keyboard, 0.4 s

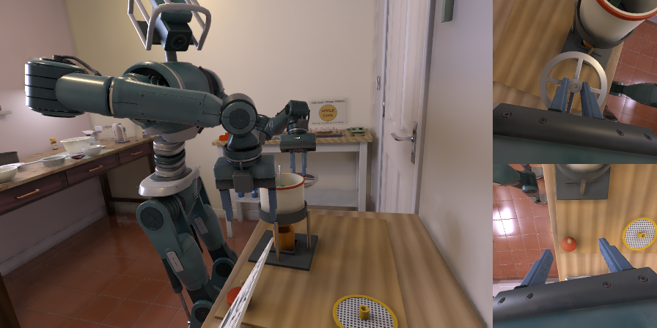R -12 251 529, 2 98 17, 99 0 -15, 78. L 139 276 847, -9 88 -46, -98 1 20, 21. Base. Camera 454, -2 27 96, 100 9 0

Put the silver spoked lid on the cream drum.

L> a19 r79 s36 e3 x21
